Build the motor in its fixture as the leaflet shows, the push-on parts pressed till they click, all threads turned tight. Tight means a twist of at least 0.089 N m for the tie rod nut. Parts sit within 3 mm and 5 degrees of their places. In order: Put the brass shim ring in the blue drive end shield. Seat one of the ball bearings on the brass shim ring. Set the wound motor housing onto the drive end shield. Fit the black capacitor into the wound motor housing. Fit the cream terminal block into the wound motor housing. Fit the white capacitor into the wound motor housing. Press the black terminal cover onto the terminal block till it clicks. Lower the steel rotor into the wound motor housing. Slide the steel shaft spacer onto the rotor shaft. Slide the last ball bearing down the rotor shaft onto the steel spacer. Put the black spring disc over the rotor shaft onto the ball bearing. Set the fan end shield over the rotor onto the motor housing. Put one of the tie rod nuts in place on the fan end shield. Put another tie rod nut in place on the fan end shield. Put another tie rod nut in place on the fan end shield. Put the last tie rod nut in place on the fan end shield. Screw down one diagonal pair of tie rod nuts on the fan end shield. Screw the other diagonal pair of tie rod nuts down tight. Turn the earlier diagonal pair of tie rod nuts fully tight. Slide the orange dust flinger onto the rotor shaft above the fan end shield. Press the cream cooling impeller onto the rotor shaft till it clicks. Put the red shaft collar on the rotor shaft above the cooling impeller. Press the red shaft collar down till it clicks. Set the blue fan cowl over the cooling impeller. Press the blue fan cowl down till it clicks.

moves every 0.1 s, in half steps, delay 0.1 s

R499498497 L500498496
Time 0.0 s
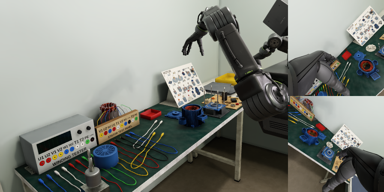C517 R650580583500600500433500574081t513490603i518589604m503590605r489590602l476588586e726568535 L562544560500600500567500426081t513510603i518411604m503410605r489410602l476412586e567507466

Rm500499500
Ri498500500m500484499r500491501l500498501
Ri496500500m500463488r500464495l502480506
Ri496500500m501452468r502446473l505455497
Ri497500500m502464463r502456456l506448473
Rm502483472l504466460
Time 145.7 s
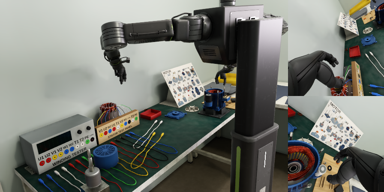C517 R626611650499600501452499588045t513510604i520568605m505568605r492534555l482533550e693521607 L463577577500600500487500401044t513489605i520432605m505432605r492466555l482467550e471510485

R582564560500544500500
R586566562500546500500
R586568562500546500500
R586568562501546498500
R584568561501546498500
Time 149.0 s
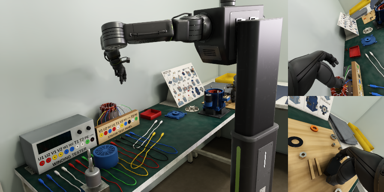C517 R657652675500600500513500599049t513508604i520569605m505570605r492534555l482533550e677551609 L463577577500600500487500401044t513489605i520432605m505432605r492466555l482467550e471511485

Rt500506500i500498500m500498500
Rt501518498i499492499m500493498r500500498l500500498
Rt502530494i499486498m499489497
R501496498t502531493i499485498m499486496r500500497
R501484498t502531492i499483497m499484496l501500498
R501466498m500484496r500500498
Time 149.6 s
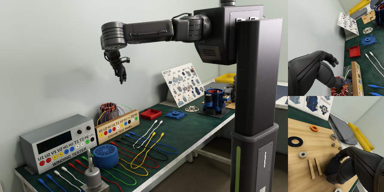C517 R657652675500600500513500599045t513511604i520568605m505568605r492534553l482533548e677551609 L463577577500600500487500401044t513489605i520432605m505432605r492466555l482467550e471511485

R501442498r500500498l501500498
R501420498r500500498l500500498
R499400497
R499386497r500500498l500500498
R499378497
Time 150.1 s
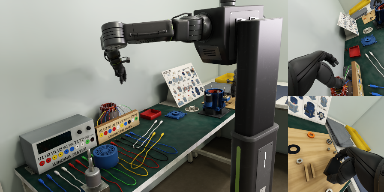C517 R657640675500600500513500599044t513511605i520567605m506568605r492534550l482533545e684541609 L463577577500600500487500401044t513489605i520432605m505432605r492466555l482467550e471511485

R501376498
R502376496r500501498l500501499
R502378496500500500500
R499392497
R499412497
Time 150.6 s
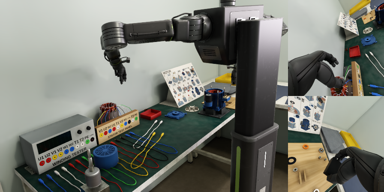C517 R657614675500600500513500599044t513511605i520567605m506568605r492534548l482534544e693522608 L463577577500600500487500401044t513489605i520432605m505432605r492466555l482467550e471511485

R499444497
Rt503531492r499501499l500501499
hold
hold
hold
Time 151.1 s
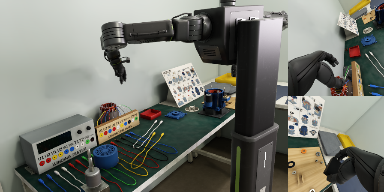C517 R657603675500600500513500599044t513511605i520567605m506568605r491535547l482535543e695514606 L463577577500600500487500401044t513489605i520432605m505432605r492466555l482467550e471511485

B500502502
R501498498 B499509507
B497519515
B494529523
B493538530
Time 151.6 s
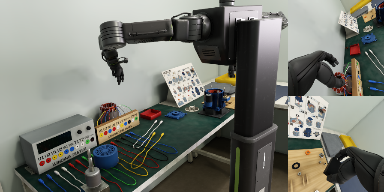C517 R649604674499600500510501600044t513511605i520567605m506568605r491535547l482535542e690514605 L458577570499600499490499401044t513489605i520432605m505432605r492466555l482467550e469511480

B491547537
B490553542
B488558546
B488561549
B487564551
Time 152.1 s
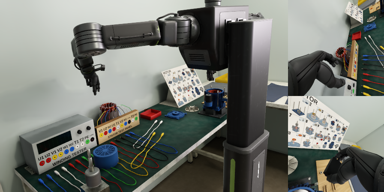C517 R604603658500600500494500600044t513511605i520567605m506568605r491535547l482535542e658514598 L431577527500600500505500400044t513489605i520432605m505432605r492466555l482467550e457511442

B487564551
B487563550
B487560549
B488556545
B490550540
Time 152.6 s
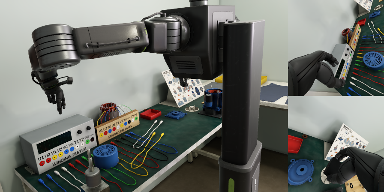C517 R553602630500600500476500597044t513511605i520567605m506568605r491535547l482535542e618514582 L409577468500600500524500403044t513489605i520432605m505432605r492466555l482467550e450510390

B492544535
B493536529
B495526521
B497516513
hold
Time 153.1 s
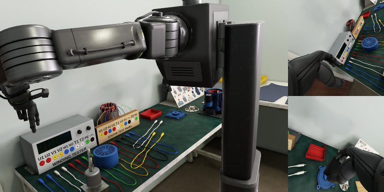C517 R528602610500600500466500594044t513511605i520567605m506568605r491535547l482535542e594514567 L401577434500600500534500406044t513489605i520432605m505432605r492466555l482467550e451511357

hold
hold
hold
hold
hold
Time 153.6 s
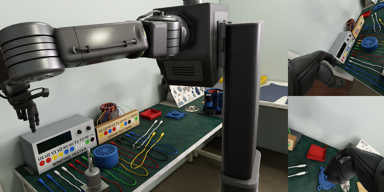C517 R527603610500600500465500594044t513511605i520567605m506568605r491535547l482535542e593514566 L401577433500600499535500406044t513489605i520432605m505432605r492466555l482467550e452511355

hold
hold
hold
R532496502500512500500
R567492504500522500500
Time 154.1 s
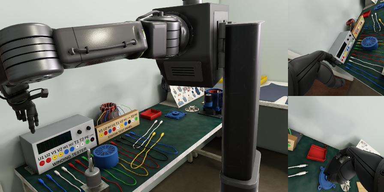C517 R527603609500600500465500594044t513511605i520567605m506568605r491535547l482535542e593514566 L401577432500600500535500406044t513489605i520432605m505432605r492466555l482467550e452511354

R603490504500534500500
R624488505500538500500
R637488507500542500500
R639488508500542500500
R641490509500542500500
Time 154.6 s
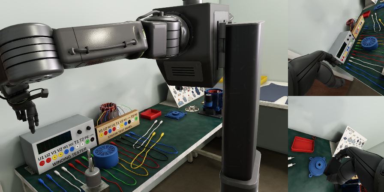C517 R547601610500600500486500599044t513511605i520567605m506568605r491535547l482535542e598503563 L401577432500600500535500406044t513489605i520432605m505432605r492466555l482467550e452511354

R641492509501542498500
R642492509501542498500
R641492511501542498500
R641492511500542500500
R640494510498542499500
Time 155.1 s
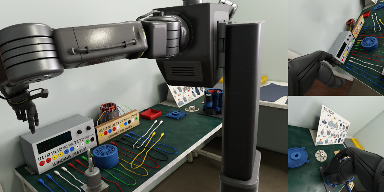C517 R579599613499600501520500598044t513511605i520567605m506568605r491535547l482535542e601493559 L401577432500600500535500406044t513489605i520432605m505432605r492466555l482467550e451511354

R640496510498542499500
R640496510498542499500
R640498510501542498500
R638502509501542498500
R622514506501538498500
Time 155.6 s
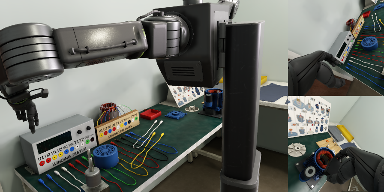C517 R609599616499600500549501587044t513511605i520567605m506568605r491535547l482535542e603491557 L401577432500600500535500406044t513489605i520432605m505432605r492466555l482467550e451511355

R601530503500534500500
R568554502500524500500
R538574499501516498500
R516584499
R504580497
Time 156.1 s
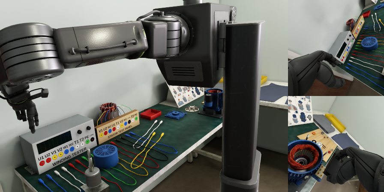C517 R625607617499600500565501576044t513511605i520567605m506568605r491535547l482535542e602500560 L401577432500600500535500406044t513489605i520432605m505432605r492466555l482467550e451511355

R499554497
R499528497
hold
hold
hold
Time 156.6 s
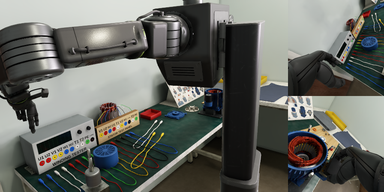C517 R626618617500600500566500575044t513511605i520567605m506568605r491535547l482535542e600510563 L401577432500600500535500406044t513489605i520432605m505432605r492466555l482467550e451511355

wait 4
R502498496
hold
R502498496
hold
hold
R495502502502500501500
R488508507
R488518507504500502500
